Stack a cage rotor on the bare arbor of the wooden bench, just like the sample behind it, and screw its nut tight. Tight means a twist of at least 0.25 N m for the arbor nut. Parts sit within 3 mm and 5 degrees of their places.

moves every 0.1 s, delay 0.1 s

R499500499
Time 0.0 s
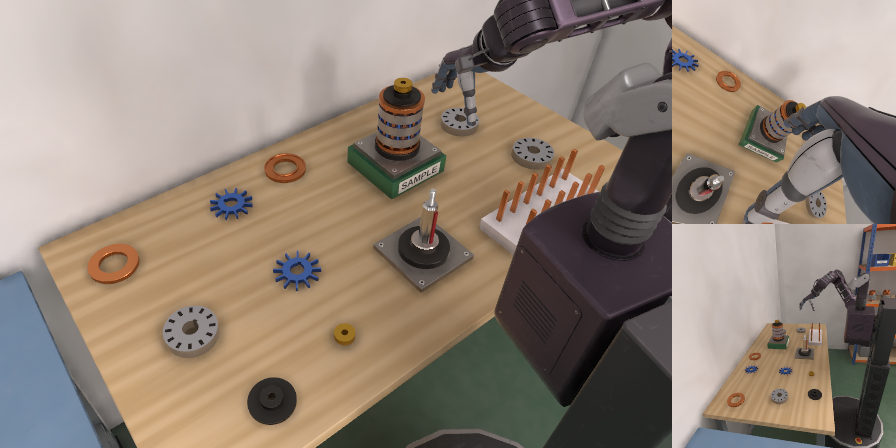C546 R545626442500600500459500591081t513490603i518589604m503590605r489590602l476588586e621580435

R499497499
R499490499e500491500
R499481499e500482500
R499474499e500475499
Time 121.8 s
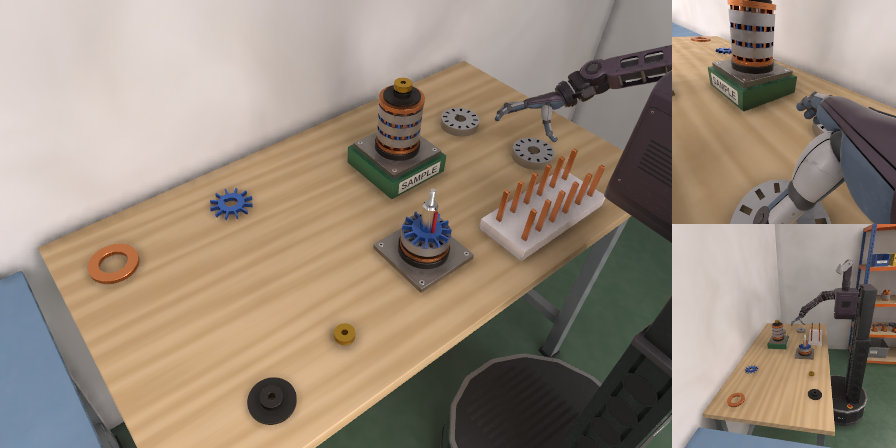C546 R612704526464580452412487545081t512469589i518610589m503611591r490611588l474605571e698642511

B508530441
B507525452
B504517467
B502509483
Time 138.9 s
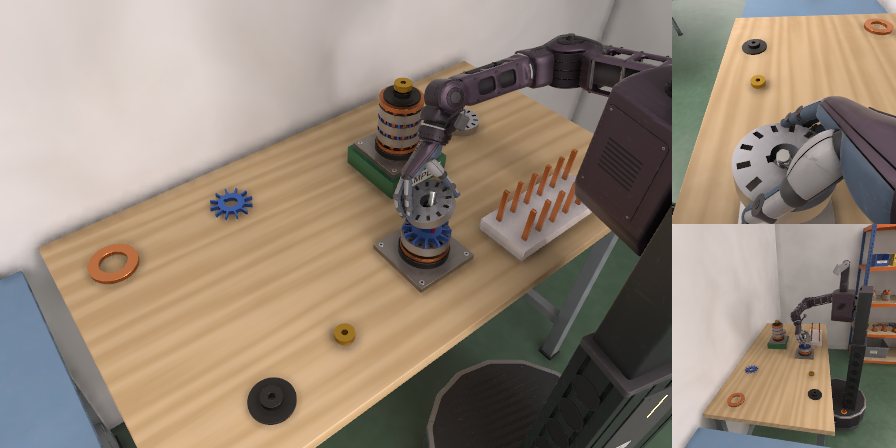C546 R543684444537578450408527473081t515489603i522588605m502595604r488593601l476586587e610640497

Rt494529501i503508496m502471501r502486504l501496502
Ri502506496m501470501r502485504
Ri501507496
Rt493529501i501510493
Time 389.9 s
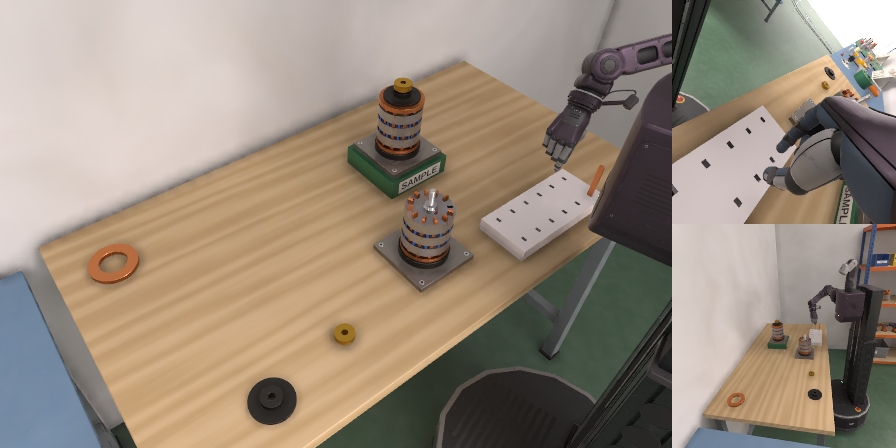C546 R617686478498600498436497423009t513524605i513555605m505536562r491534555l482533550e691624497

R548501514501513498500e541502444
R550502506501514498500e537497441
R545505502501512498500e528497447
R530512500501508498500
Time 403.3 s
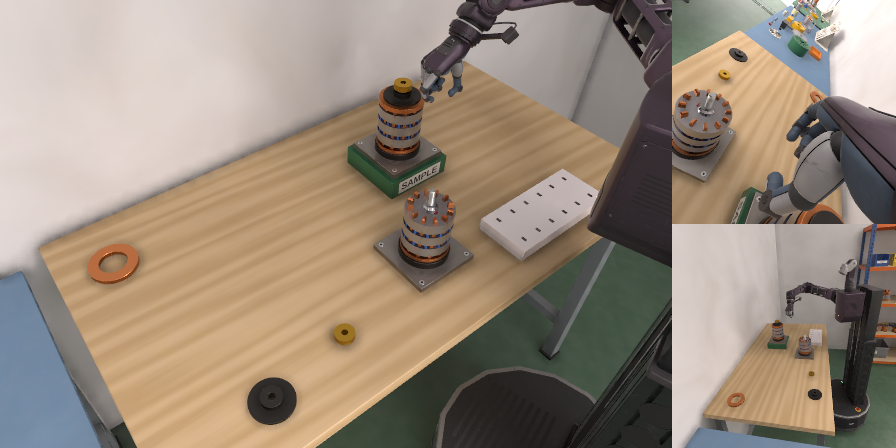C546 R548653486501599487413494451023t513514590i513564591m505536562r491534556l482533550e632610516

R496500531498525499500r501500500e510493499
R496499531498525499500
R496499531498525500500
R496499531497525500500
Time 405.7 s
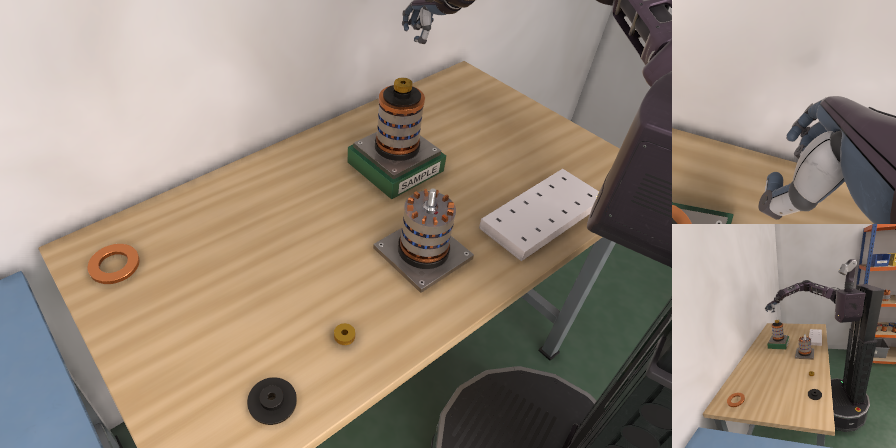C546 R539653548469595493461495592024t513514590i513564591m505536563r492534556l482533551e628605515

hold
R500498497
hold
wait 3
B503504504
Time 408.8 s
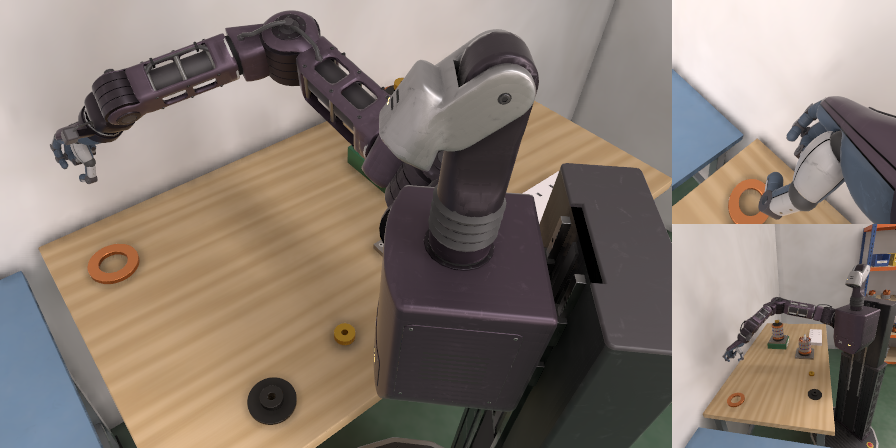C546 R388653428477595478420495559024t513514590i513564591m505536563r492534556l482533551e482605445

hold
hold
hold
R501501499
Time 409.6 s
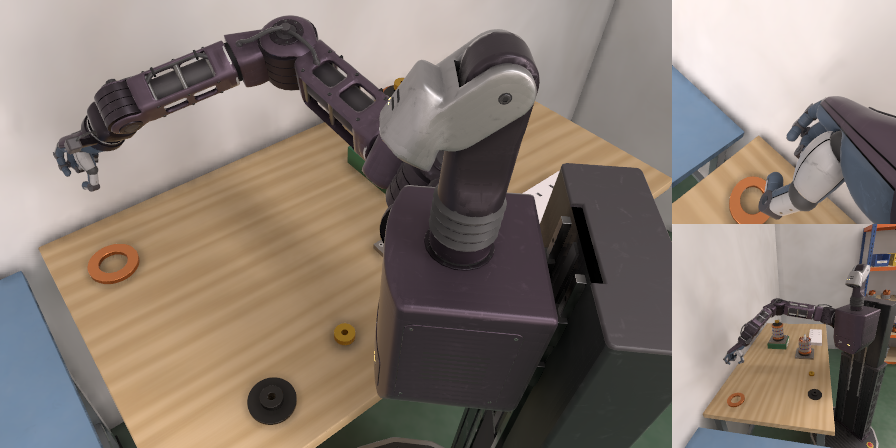C546 R388659428478595478420495559024t513514590i513564591m505536563r492534556l482533551e481607445

R502555502500501500500e494524499
R502557502e493524497
R502556503
R503556503
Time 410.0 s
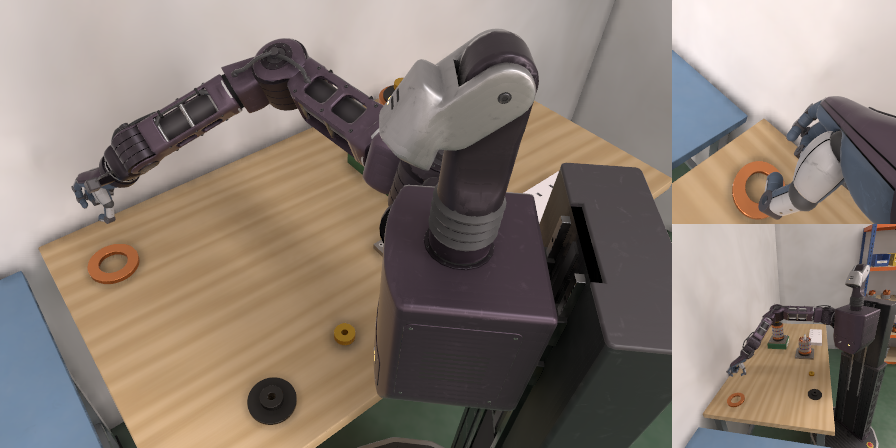C546 R388680429478595478420495560024t513514590i513564591m505536563r492534556l482533551e478616444

R503556503
R503554502
R502545502500501500500e492527490
R501532501e494518491
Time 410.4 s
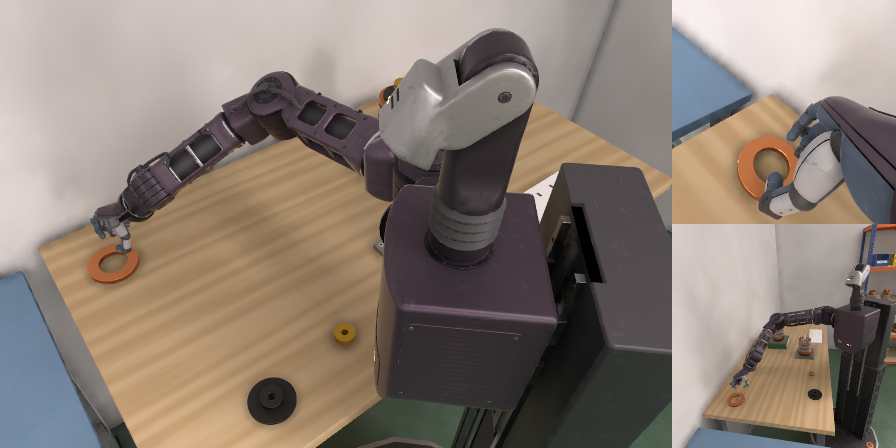C546 R389702431478595478420495560024t513514590i513564591m505536563r492534556l482533551e476628442

R501517500
hold
hold
hold
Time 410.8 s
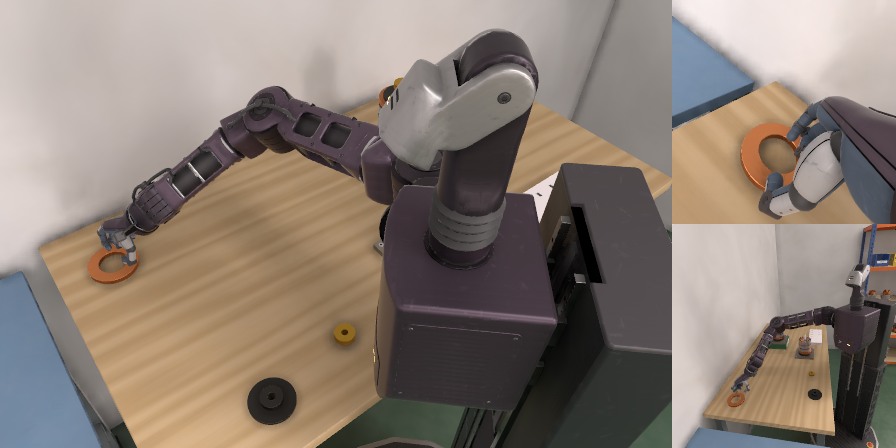C546 R389709431478595478420495560024t513514590i513564591m505536563r492534556l482533551e474633439

hold
hold
R500499500
R500499501
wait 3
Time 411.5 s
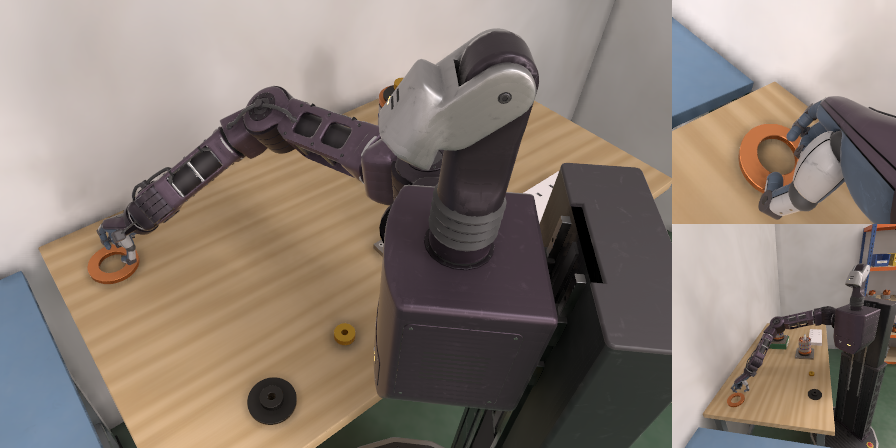C546 R389709431478595478420495560024t513514590i513564591m505536563r492534556l482533551e474633439

R501507498
R501516498
R502523497
R501524497
R501523498
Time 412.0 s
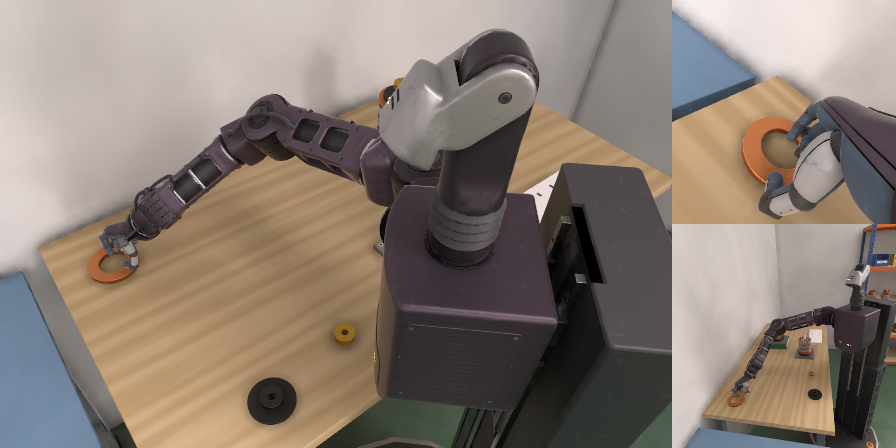C546 R389714431478595478420495560024t513514590i513564591m505536563r492534556l482533551e473637438

R501519499
R501514499
R501510499
R501505499
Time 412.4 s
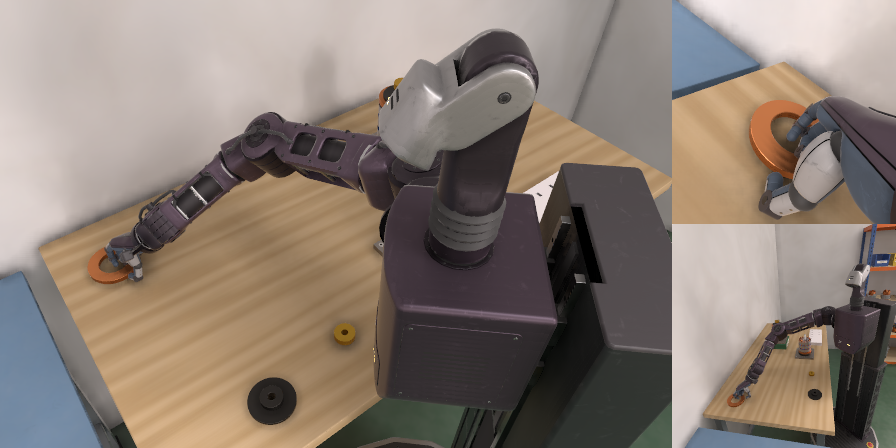C546 R389722431478595478420496560024t513514590i513564591m505536563r492534556l482533551e473643434

hold
hold
Rt500504500i500495500
hold
Ri500495500
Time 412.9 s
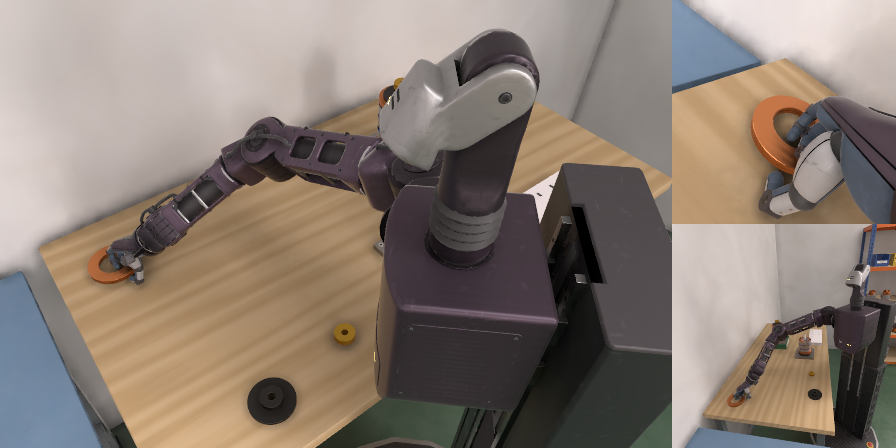C546 R389723431478595478420495560022t514515590i513563591m505536563r492534556l482533551e472644434

Ri500495500
Rt500502500i500495500
Rt500503500i500495500
Rt501504500i501495500
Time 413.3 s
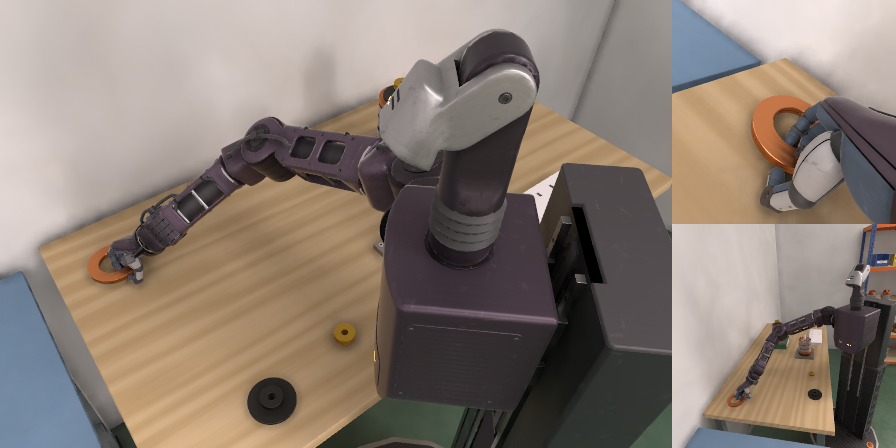C546 R389723431478595478421495560015t514519590i514557592m505536563r492534556l482533551e472644434

Rt501504501i500501500
Rt501504501i500501500
hold
R500501499t500506497i501491496m500500499r500500499l500500499
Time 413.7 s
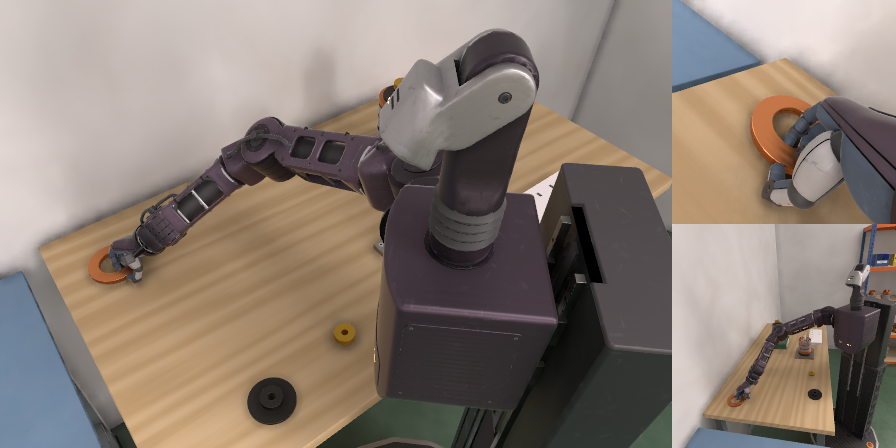C546 R389723431478595478420495560011t515523591i515556592m505536563r492534556l482533551e473644434

Rt501513493i503483491m500500497r500500497l501500498
Rt502519490i505479488
Ri504481488m500500497l501500498
R501501499t502521490i504480488m500500497r500500498l501500498
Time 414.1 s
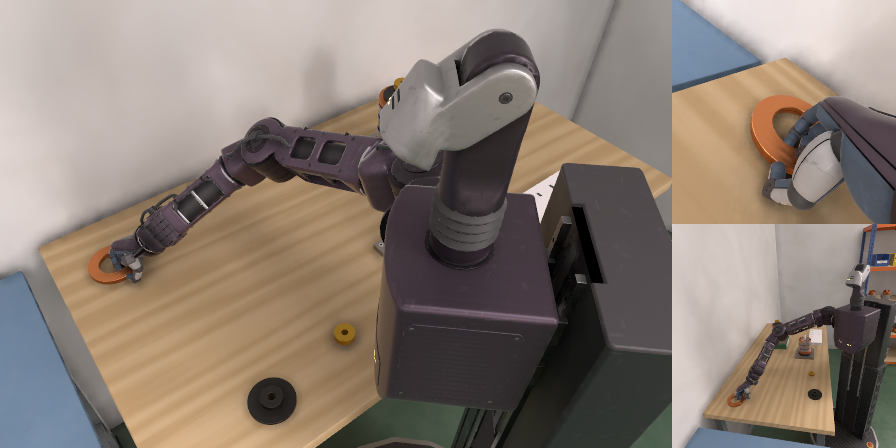C546 R389724431478595478421495561009t515523590i515553591m505536560r492534553l483533549e472644434

Rr499500498l500500498
Rm500500497r499500498l500500498
hold
Rt502520489m500500497r500500498l500500498
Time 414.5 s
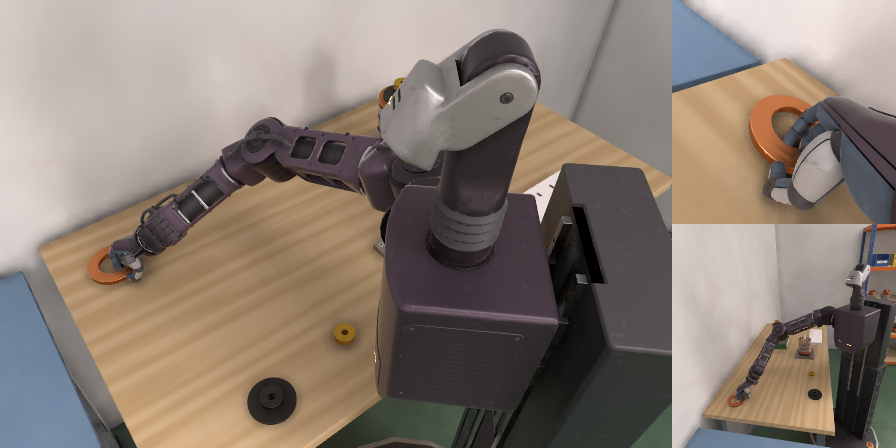C546 R389723431478595478421495561008t515524590i515554592m505536556r491534551l482533546e472644434

hold
hold
Rm500501499r500501498l500501499
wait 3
Ri504479487m500501499r500501499l500501499
hold
hold
R500501499
hold
R500499499
R500498499
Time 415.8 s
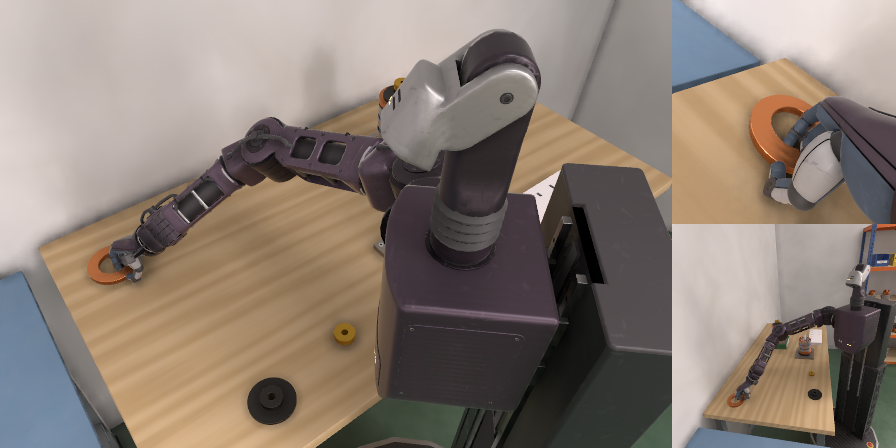C546 R389723431478595478421495561009t515524590i515554592m505538552r492535547l482535543e472644434

R500497499
R501496499
R501495499
R501494499
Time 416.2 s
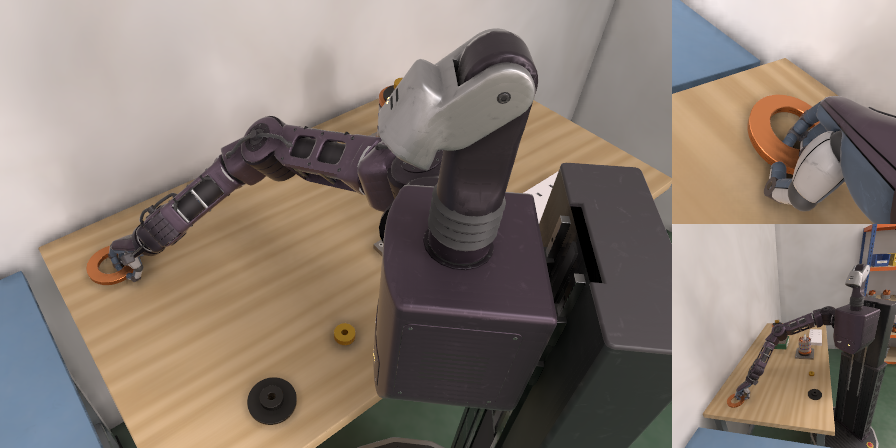C546 R389723431478595478421496561009t514524591i515553592m505538552r492535547l482535543e473644434

R500493499
R500493499
R501491499
R501489499
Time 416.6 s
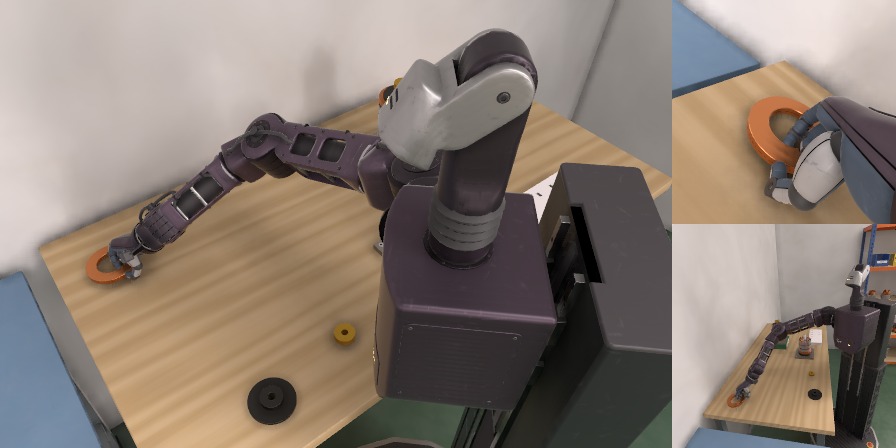C546 R389722431478595478421496561009t514524591i515553593m505538552r492535547l482535543e473643435

R501484499501500501500
R501481499
R501480499t504520489i505479485r500501500
R501483499
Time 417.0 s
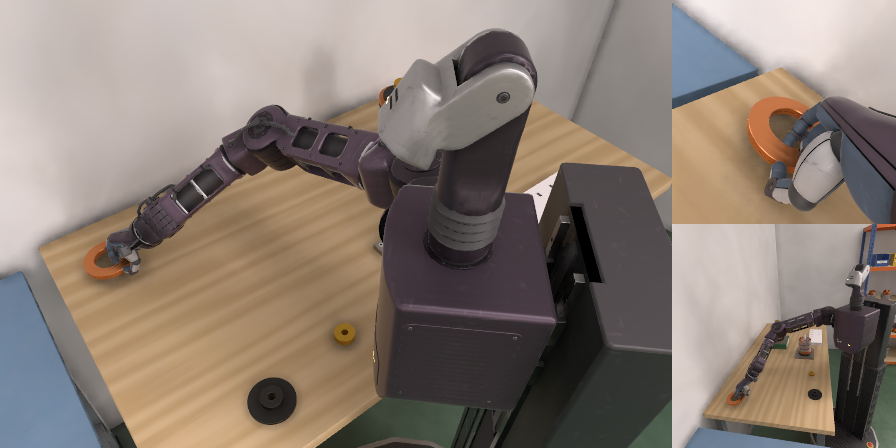C546 R389717431478595478421495561009t514524591i515553593m505538552r492535547l482535543e474640437

R501489499
hold
hold
hold
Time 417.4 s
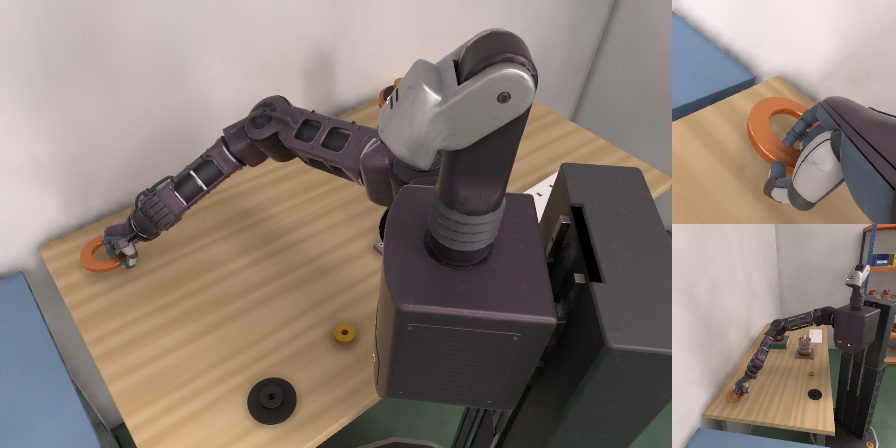C546 R389713431478595478421495561009t515524591i514553593m505538552r492536547l482535543e475637439

hold
R501493499
R502486500
R507477503502500502500
R515472508503500504500e518483520
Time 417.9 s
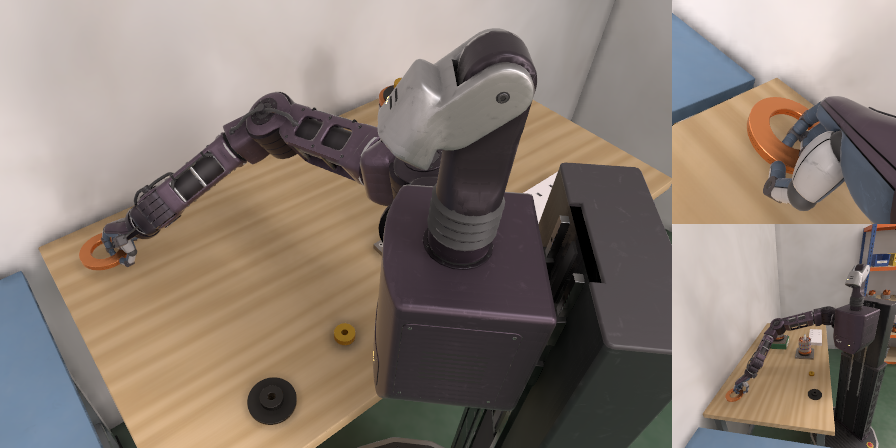C546 R390710431478595478421495561009t515524591i514553593m505538552r492536547l482535543e475636439

R527469516505500506500
R537468522506500507500
R544468526507500508500
R546469526507500509500
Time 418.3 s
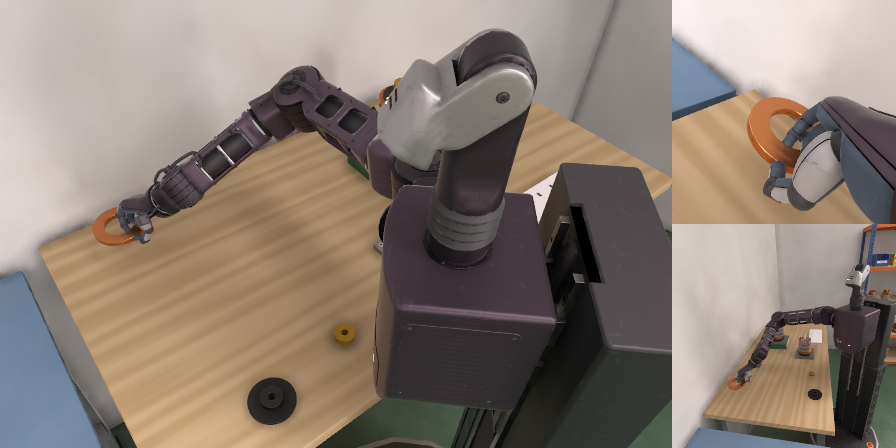C546 R400699438470594485421485560009t515524591i514553593m505538552r492536547l482535543e486630450

R546469527507500509500
R545469527507500509500
R545469527508500509500
R545469527508500509500
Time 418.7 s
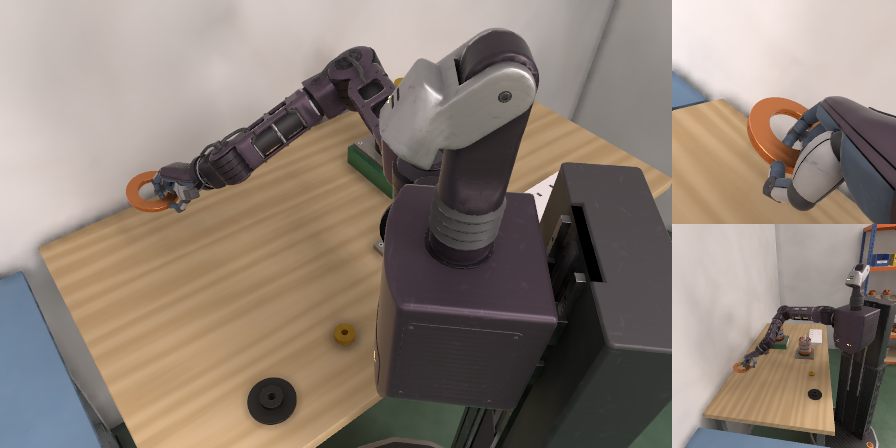C546 R417687449459591493424470558009t515524591i515553593m505538552r492536547l482535543e508627460

R545470527508500509500
R545470527507500509500
R545470526507500509500
R543471525507500509500e559497491
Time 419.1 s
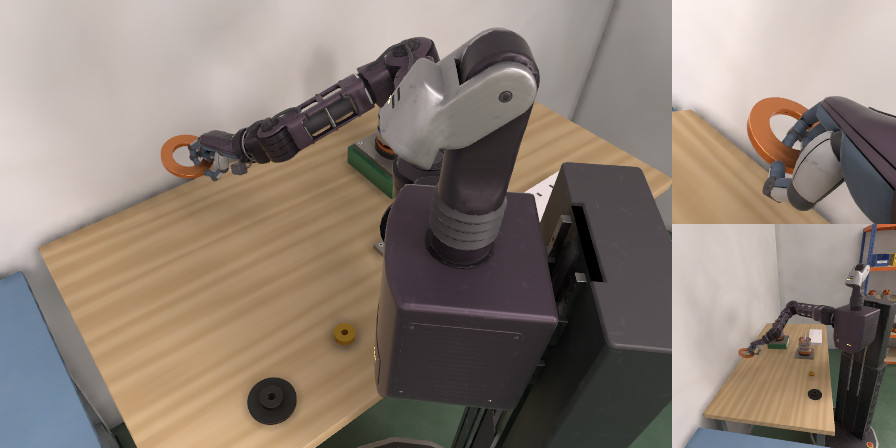C546 R434676461449586502429456555009t515524591i515553593m505538552r492536547l482535543e531624463

R536476520506500508500e547501489
R527482515505500506500e536503490
R514489508
hold
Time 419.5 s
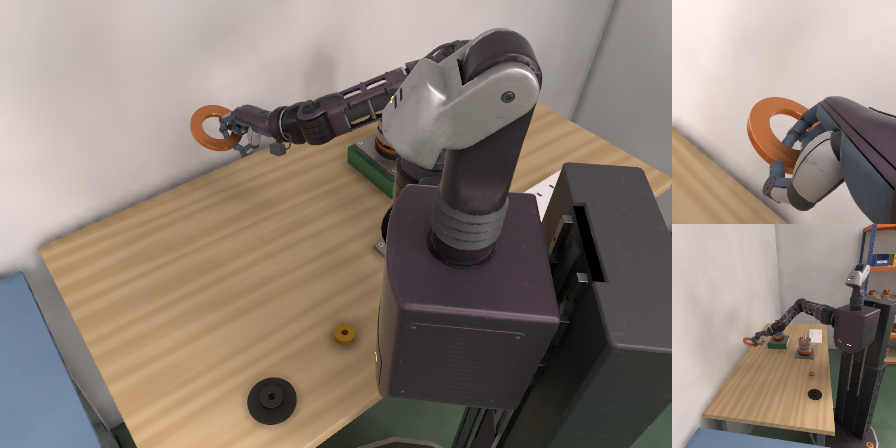C546 R447667469441580509434445551009t515524591i515553593m505538552r492536547l482535543e551624460

hold
hold
hold
hold
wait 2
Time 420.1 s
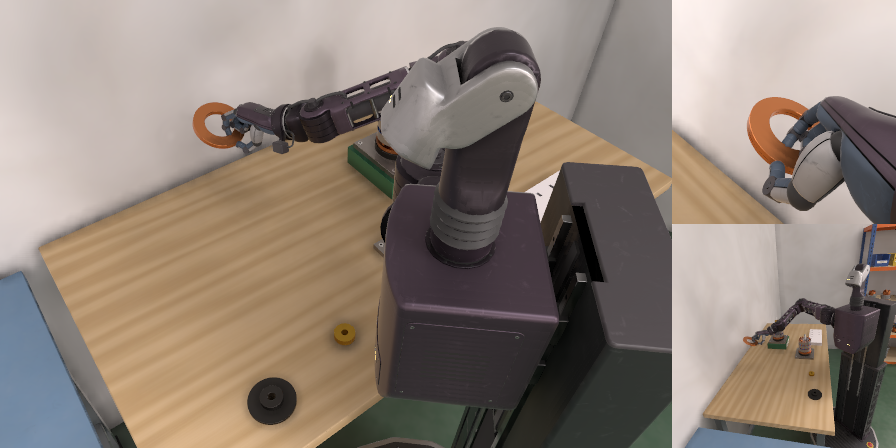C546 R447667470441580509434445551009t515524591i515553593m505538552r492536547l482535543e552624460

hold
Rt502520489i505480484 B498500500
B492501500
B482503500
R502498498 B472505499
B463507499
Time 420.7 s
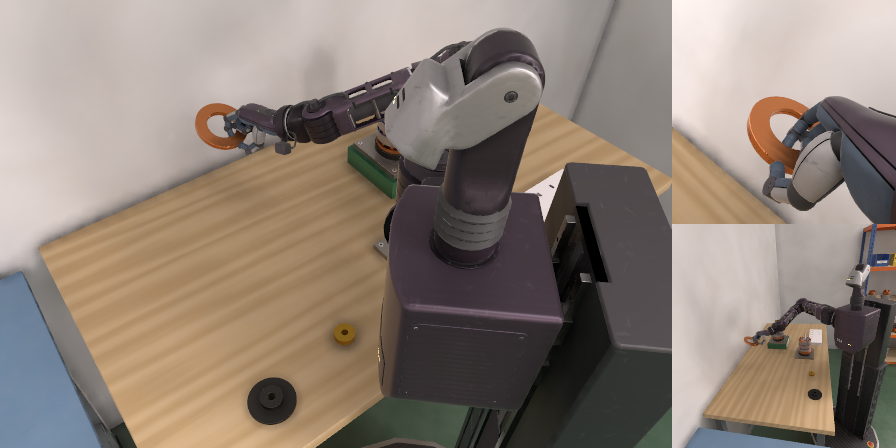C546 R449667469441580508433446551009t515524591i515553593m505538552r492536547l482535543e555624459

B456509499
B449510499
B442511499
B436512499
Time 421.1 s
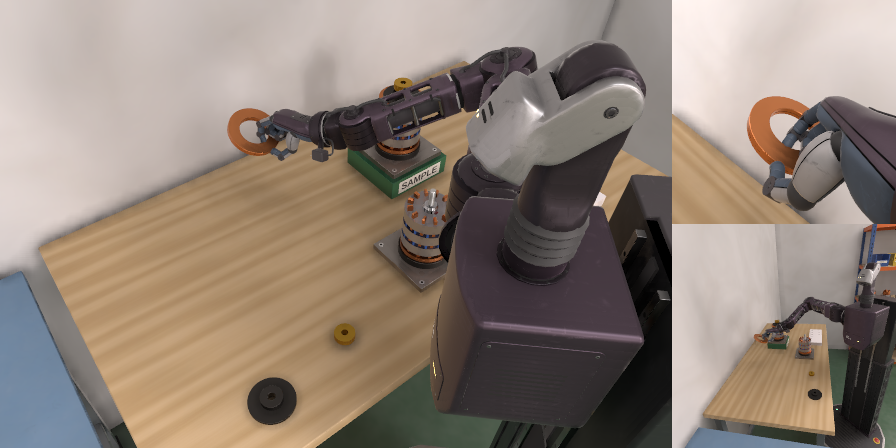C546 R467667464441580509434445551009t515524591i515553592m505538552r492536547l482535543e572624454

B432512498
B430512498
B428513498
B429514499
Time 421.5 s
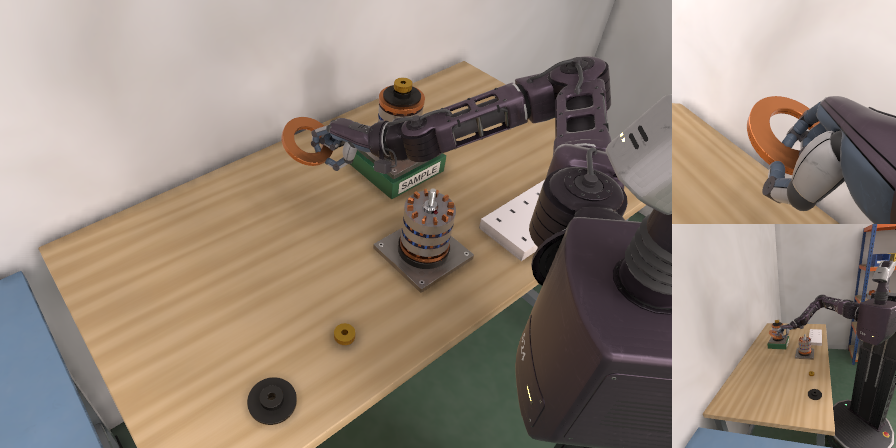C546 R494667456441580509434445551009t515524591i515553592m505538552r492536547l482535543e600624446

B430513498
B434512498
B437512498
B443511499
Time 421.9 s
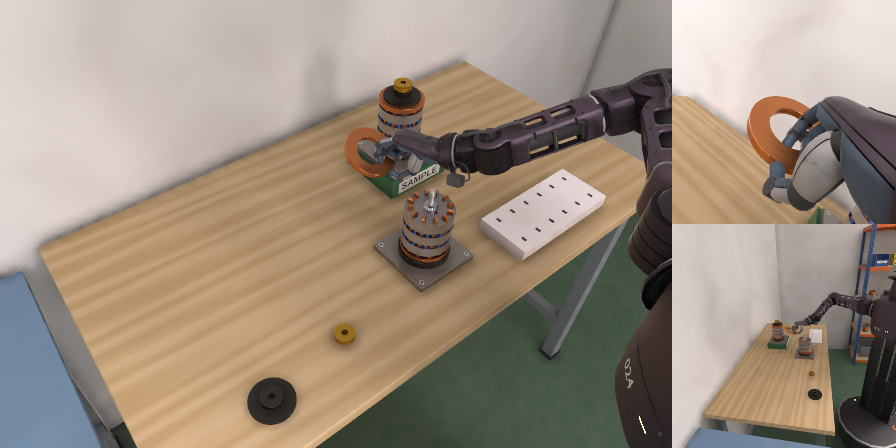C546 R523667448441580509434445552009t515524591i515553592m505538552r492536547l482535543e628624437

B449509499
B456508499
B465506499
B474505500
